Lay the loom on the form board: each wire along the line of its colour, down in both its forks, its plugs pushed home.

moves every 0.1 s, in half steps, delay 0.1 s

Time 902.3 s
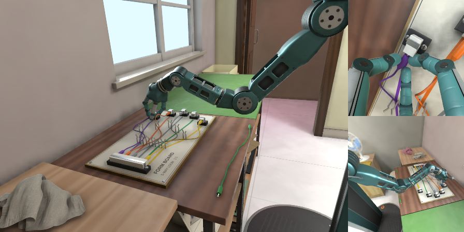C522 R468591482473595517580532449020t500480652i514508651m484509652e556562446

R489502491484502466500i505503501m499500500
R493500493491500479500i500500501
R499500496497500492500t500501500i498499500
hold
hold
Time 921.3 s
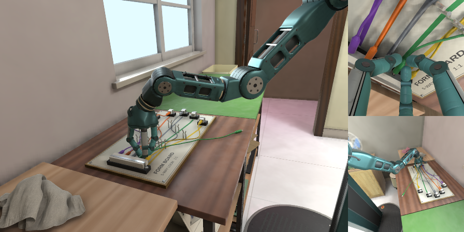C522 R469591402494599490595502467009t500483653i508504653m489507653e553543416

Rt500506497i492495495m507496496
Rt500519491i478487483m521488486
Rt500529482i467481468m532482473
Rt500531480i465480464m533481470
R499500496500498500500i469482467
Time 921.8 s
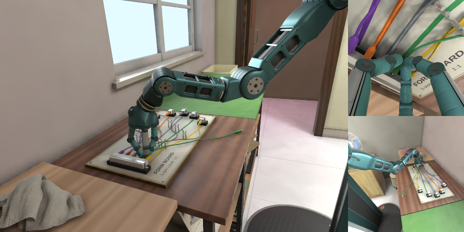C522 R470592402494599491595502468000t500485652i501501651m494503650e553543416

R499500494t500529481i470483469m530483472
Rt500524485i474485475m526485478
Rt500520488i478487480m522487482
Rt500517491i482490485m518490487
Rt500515492i485491487m516491489
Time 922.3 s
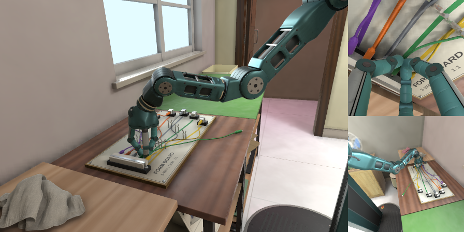C522 R470592403495599491595502468000t500486651i501500650m494503650e553543416

R499498496t500509496i494497494m508495495
R498498498t500501499i507504500m497502500
R498498500498500502500t500498501i513508503m491505503
R498500500498502502500i514508503m491505503
R498502500496502503500t500498501i509505502m491505503
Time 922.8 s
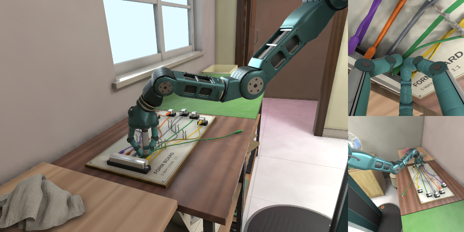C522 R469592403494599491595502468005t500484652i506504650m491505650e553543416

R498504498494502503500m493504502
R500506498494504503500m493504502
R501508496494504501500t500499500
Rm493504503
hold
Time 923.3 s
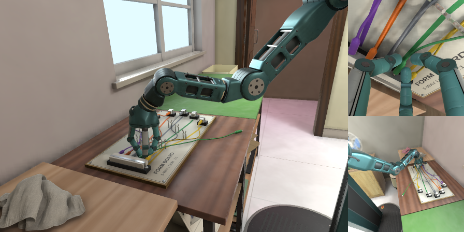C522 R469592402491599485594503465016t500484652i515509652m487508651e554544418

hold
R501506496496500501500t500499500i499499499m497502501
R501506494492500503500t500508497i489494495m508495496
R499506492t500516492i480488488m518490489
R499504492496498501500t500522487i474485480m526485481
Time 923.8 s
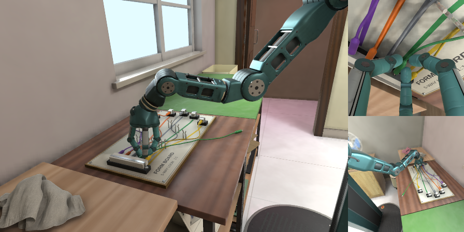C522 R469592402490598482594503465006t500486651i507504649m490506650e555545418

R499502492t500521488i481489485m522487484
Rt500516491i487493491m516491489
R499500494498500500500t500512494i492495495m511494493
Rt500508497i497498499m506497497
Rt500504499i502501501m501499500
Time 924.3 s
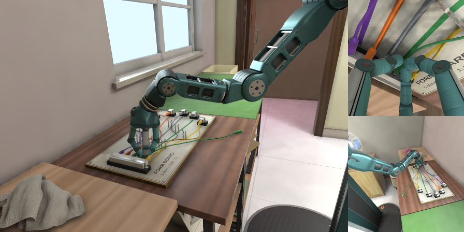C522 R469592402490597480594503465004t500486651i506503648m491505649e556546419

R499500494500500500500
R497500492504502497500t500505498
R498498488511502495500
R498494488515504492500
R498492486517504492500t500506497i498499499m504498498
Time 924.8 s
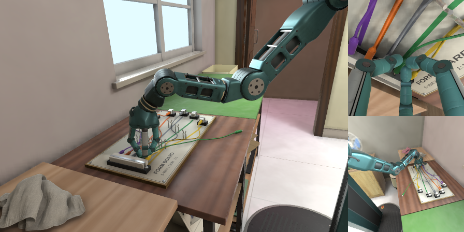C522 R469592401493599487593502463007t500485652i508504649m491505650e554543416

R496492487517504492500t500507497i497498499m504497498
R496492487513504494500t500508496i496498498m505497497
R497494490506502497500t500509496i496498498m506497497
Rt500510495i495497497m507496496
Rt500511495i494496497m508495496
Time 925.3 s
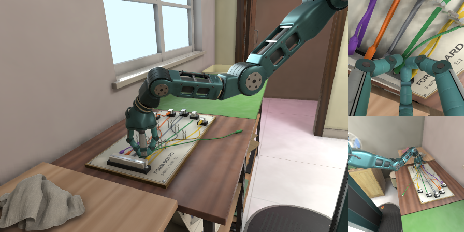C522 R469591401497600496592501461005t500485652i507504649m491505650e550539413

Rt500512495i493496496m509495495
R495496491t500513494i492495495m510494494
R495494489i491495494
R493492489496500501500t500514493i490494493m511493493
R492492483494500503500t500515492i489494492m512493492
R489492476t500516491i488493491m513492491
R489494476496498503500t500517491i487492491m515491490
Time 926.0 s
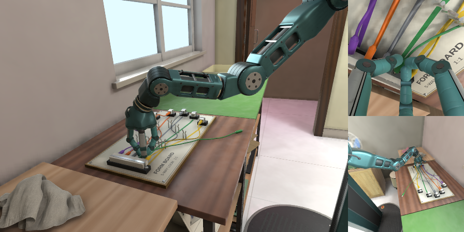C522 R469591401498600495592500461004t500485652i506503649m492505650e550539413

Rt500518491i486492490m516491489
Rt500519490i485491489m517490488
R489494478
Rt500520489i483490488m518489487
R486494480498494504500t500521489i482490487m519489486
R484494480498488504500t500522488i481489486m520488485
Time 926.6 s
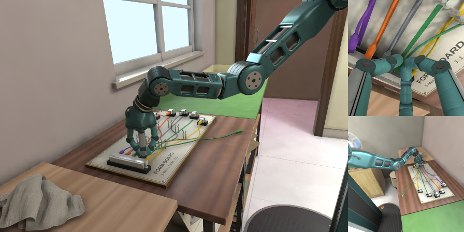C522 R469591400498600495592500461004t500485652i506503649m492504650e550538413

R481494475t500523487i481489484m521488483
R482494469t500524486i480488483m522487482
R480492465
R482494467t500525485i478487482m524486481
R482494467t500526485i477487481m524486480
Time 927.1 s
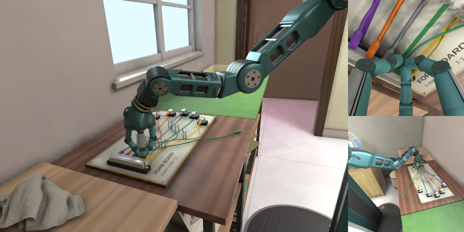C522 R468590400498600495594500465003t500485652i506503649m493504650e549537412

Rt500527484i477486480m525486479
Rt500527483i476486479m526485478
Rt500528483i475486478m527485477
R484496472
R490496487493498505500t500519488i484491486m518490485
R498496502t500502496i502501498m500500497
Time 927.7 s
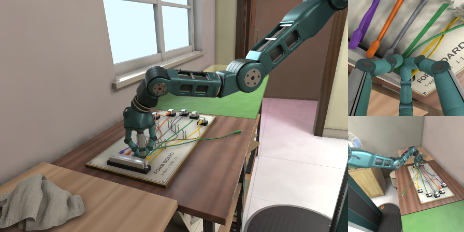C522 R468590400498600495594500465003t500485652i506503649m493504650e549537412

R499494506t500490500i516509503m486508502
R501490506t500488501i519511504m483510503
R503482508t500488502i518510505m483510504
R505478511t500491502i507504502
R499482508m492504502
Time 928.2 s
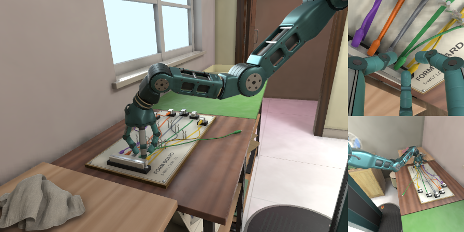C522 R469588401496600493594501466037t500473652i524514652m477513652e551540414

Rt500500501m500500501
R500500500t500502500m503498500
R502500498
R502496498t500502499i499499500
R504476501500506500500t500505498i495497498m505497498
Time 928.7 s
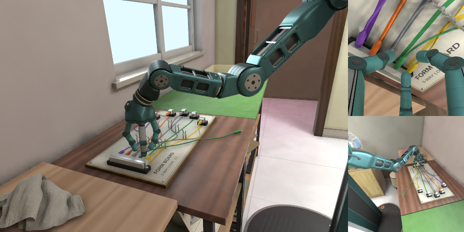C522 R469586402496600493594501466038t500473653i524514653m476514653e551540415

R515458506502512500500t500501500i499499500m501499500
R546460520502520500500
R580480537500526498500
R597494547500528498500
R600498549502528498500
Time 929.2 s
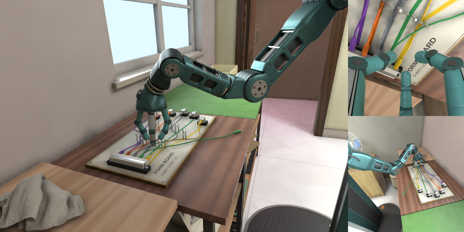C522 R482579408495600494587502450035t500474652i522513652m478513653e559548416

R600502549502528496500
R600502549501530496500
R599502549501530496500
R600502549502528498500
R600502549502526498500
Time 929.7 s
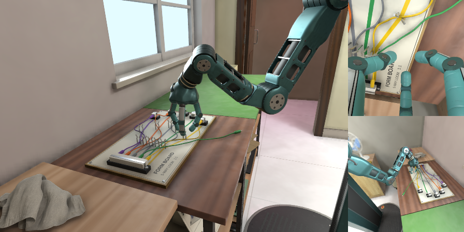C522 R505579419495600496573501431035t500474652i522513652m478513653e573558420

R601502547502526500500
R601502547504526502500
R600504549503526504500
R599510549504526502500
R599518547502528500500
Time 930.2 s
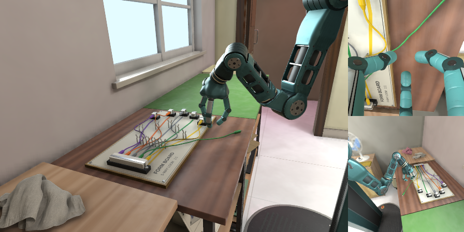C522 R530580431490600499555505417035t500474652i522513652m478513653e592566425

R595528547501530496500
R589536544499532492500
R572534536499528490500
R553528527499522492500
R528516514
